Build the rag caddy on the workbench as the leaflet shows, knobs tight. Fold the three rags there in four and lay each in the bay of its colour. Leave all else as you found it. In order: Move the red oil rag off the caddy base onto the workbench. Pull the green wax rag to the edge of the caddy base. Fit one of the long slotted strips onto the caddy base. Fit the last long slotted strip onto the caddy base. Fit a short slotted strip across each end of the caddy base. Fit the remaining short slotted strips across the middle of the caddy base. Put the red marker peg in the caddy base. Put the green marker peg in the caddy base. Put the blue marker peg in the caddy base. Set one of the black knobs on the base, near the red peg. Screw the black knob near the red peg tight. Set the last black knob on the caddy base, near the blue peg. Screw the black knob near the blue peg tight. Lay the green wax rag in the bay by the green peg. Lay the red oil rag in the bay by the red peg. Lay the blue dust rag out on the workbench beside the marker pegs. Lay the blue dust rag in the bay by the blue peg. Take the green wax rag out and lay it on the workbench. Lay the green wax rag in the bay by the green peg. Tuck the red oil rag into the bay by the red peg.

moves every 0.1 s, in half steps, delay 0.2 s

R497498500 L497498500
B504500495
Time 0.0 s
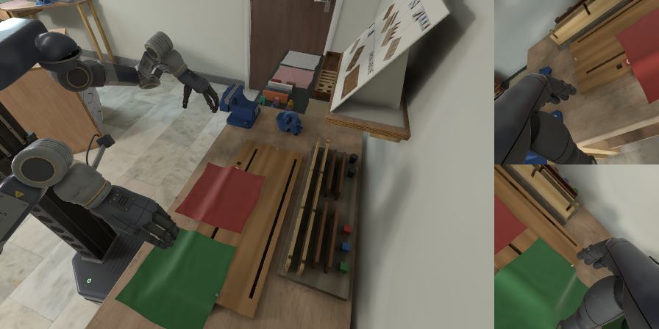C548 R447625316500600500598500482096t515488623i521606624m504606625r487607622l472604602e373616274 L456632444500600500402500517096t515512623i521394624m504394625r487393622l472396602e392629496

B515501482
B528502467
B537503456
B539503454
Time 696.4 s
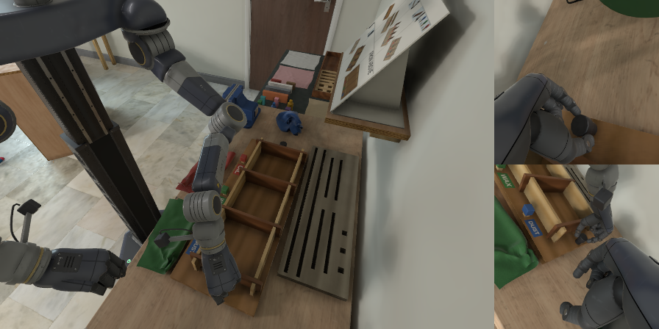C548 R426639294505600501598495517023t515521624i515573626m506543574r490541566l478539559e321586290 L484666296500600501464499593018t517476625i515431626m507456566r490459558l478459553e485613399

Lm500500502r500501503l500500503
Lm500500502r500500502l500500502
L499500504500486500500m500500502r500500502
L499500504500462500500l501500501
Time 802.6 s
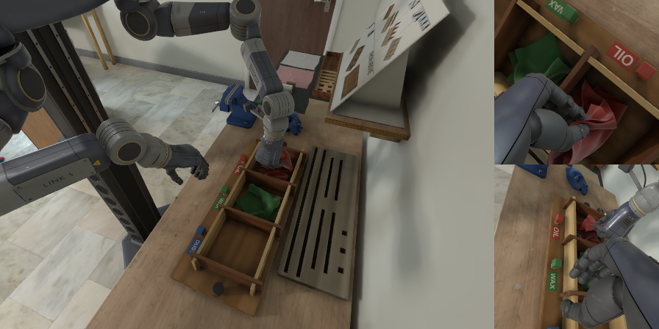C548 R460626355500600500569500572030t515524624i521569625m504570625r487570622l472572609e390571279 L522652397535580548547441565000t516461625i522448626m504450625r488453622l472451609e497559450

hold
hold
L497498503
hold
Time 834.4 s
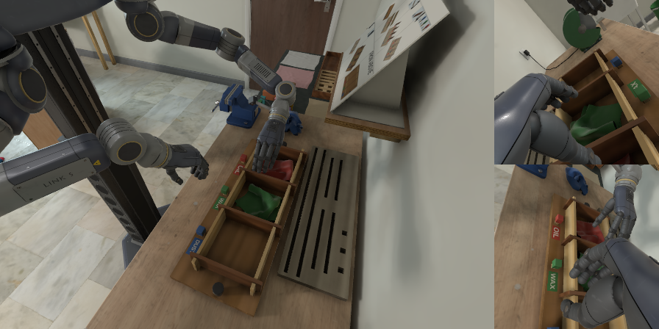C548 R460626356500600500569500572030t515524624i521569625m504570625r487570622l472572609e390572279 L513644389489595470532532589084t515501626i521403626m504401625r487402622l472401605e484585486

L499472528526494491500t500497500i500504500m500505500r500504500l500505502
L499472528524494492500t500496500i500505500m500505500r500504500l500507503
L497474527522494493500t500496500i500505500m500505500r500504500l500502501e507436507
L496476526521494495500i500505500m500505500r500505500l500505501
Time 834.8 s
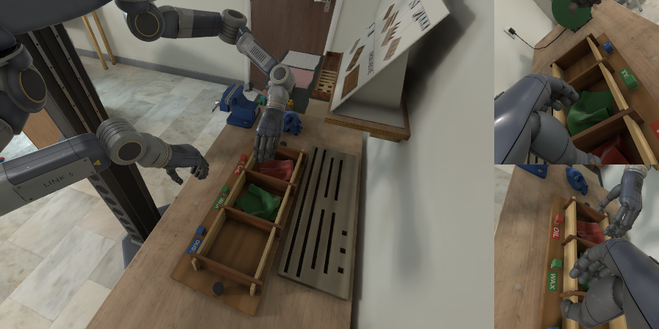C548 R460626355500600500569500572030t515524624i521569625m504570625r487570622l472572609e390572279 L513638396496599488529512595078t515501625i521407625m504407625r487408622l472406607e486572490

L496478523518494495500t500497500i500505500m500504500
L496480523515494495500t500497500i500505500m500505500r500505500l500505501
L494482524514494496500t500497500i500504500m500504500
L493482526513494498500t500493500i500505500m500505500r500505500l500505500
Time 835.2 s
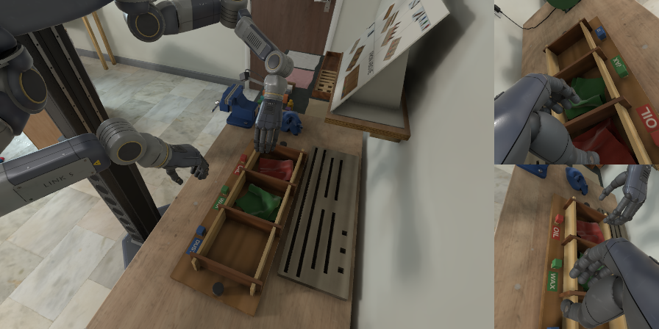C548 R460626355500600500569500572030t515524624i521569625m504570625r487570622l472572609e390572279 L513633402501600503524497597068t515496625i521414625m504413625r488413622l472412609e486560491

L493484523513494498500t500497500i500502500m500501500
L494484522511494497500t500492500i500505500m500503500r500504500l500503500
L494488516510496498500t500496500i500503500m500503500
L495492512506496500500t500496500i500502500
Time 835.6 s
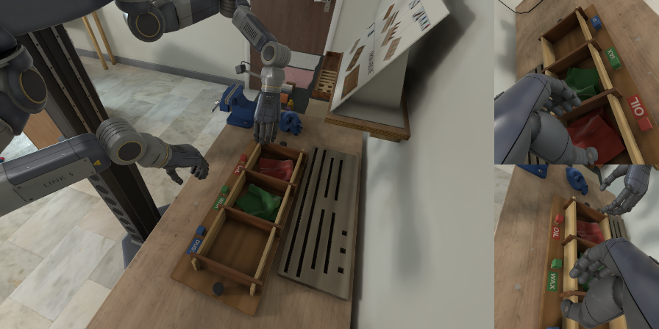C548 R460626356500600500569500572030t515524624i521569625m504570625r487570622l472572609e390572279 L512629408503599513519487597058t515491625i521418625m504417625r488418622l472417609e485553492

L496496507503498500500t500496500i500502500
Lt500490498i500506499m500503499e502492494
L499498501t500500499i500499500m500501500
Lt500503500i500497500m500499500
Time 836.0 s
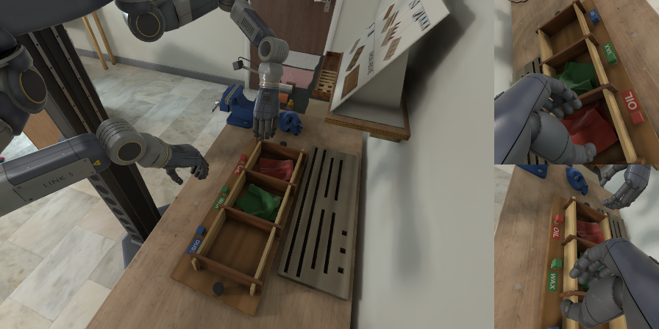C548 R460626355500600500569500572030t515524624i521569625m504570625r487570622l472572609e390572279 L512628410503598517517483597048t515485625i521422625m504421625r488420622l472418609e485550492

hold
Lm500499500
L499498507499496499500
L505498518499488499500
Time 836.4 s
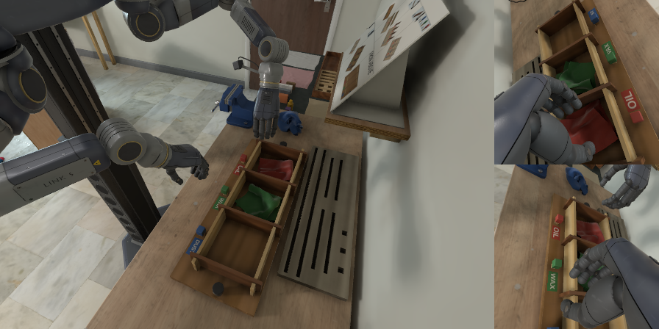C548 R460626355500600500569500572030t515524624i521569625m504570625r487570622l472572609e390572279 L512628410503598517517483597050t515485624i521421625m504420625r488420622l472418609e485550492

L512498535496478499500r500499500
L515498546496472499500
L519498551494468498500t500501500l500499500e467492540
L522498554494466498500e467486535
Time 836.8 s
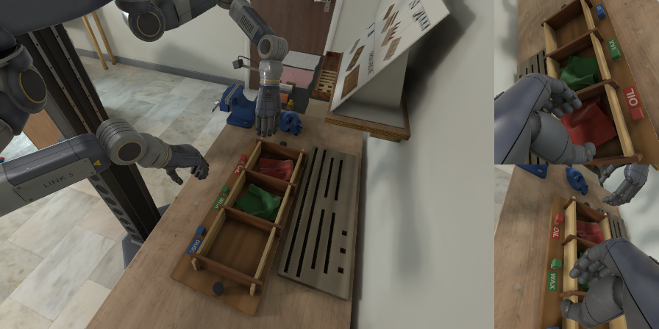C548 R460626355500600500569500572030t515524624i521569625m504570625r487570622l472572609e390572279 L514627415502599515505485599050t515486624i521421625m504420625r488420622l472418609e480549498

L520498553494464498500i500499500m500499500
L520498553494464498500
L520496553494466498500t500501500r500499500
L519496554496466499500
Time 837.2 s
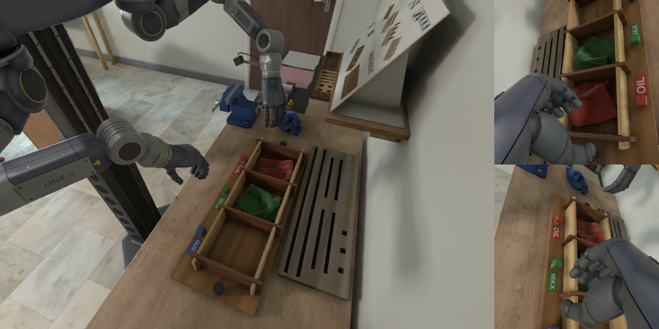C548 R460626356500600500569500572030t515524624i521569625m504570625r487570622l472572609e390572279 L519627426500599511479489597051t515486624i521420625m504420625r488419622l472417609e472547506

L519498554496466499500i500499500m500499500l500499500e470488522
L520498553494466498500e471484517
L521498551494466498500
L521498551496466496500
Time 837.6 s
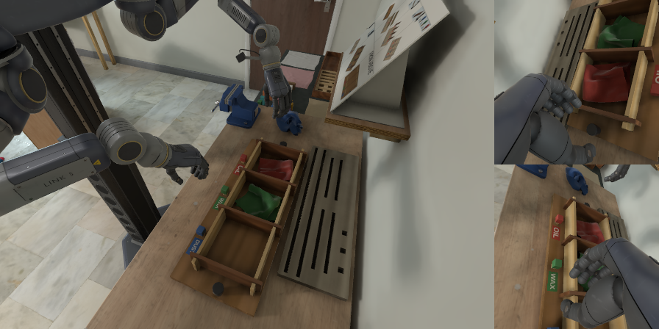C548 R460626356500600500569500572030t515524624i521569625m504570625r487570622l472572609e390572279 L523627437499600507457493590052t515487624i521420625m504419625r488419622l472417609e466545511

L521500551497466497500t500501500r500499500
L521502551496466499500
L524502551497464497500t500501500i500499500m500499500l501499500
L527504551497464497500e490494505
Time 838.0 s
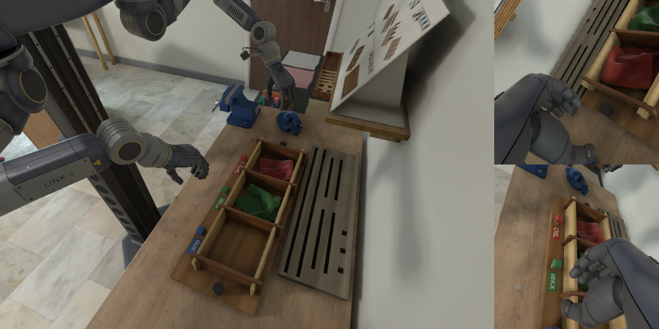C548 R460626356500600500569500572030t515524624i521569625m504570625r487570622l472572609e391572279 L528627448499600503435497576053t515487624i521419625m504419625r488418622l472416609e460543514

L528506549499466499500t500501500r500499500e493500505
L528508549499466499500e501498499
L530508548501466499500i500499500m500499500e508494494
L531510546501464499500e511500494
